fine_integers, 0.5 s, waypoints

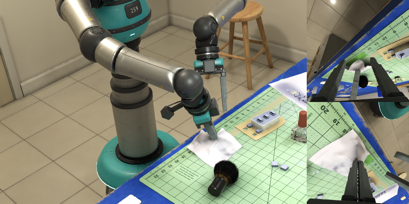R 527 -145 800, -7 42 -90, -69 63 35, 1. L 462 -71 817, 41 -39 -83, 69 72 0, 59. Camera 1227 -923 1571, -65 54 -53, 69 72 -10
52706,-14468,79991,-11304,27553,6505,144,46157,-7083,81678,9632,23854,-2942,5889

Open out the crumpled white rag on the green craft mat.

52861,-14774,80491,-10882,26772,8646,0,46155,-7096,81668,9634,23854,-2941,5889
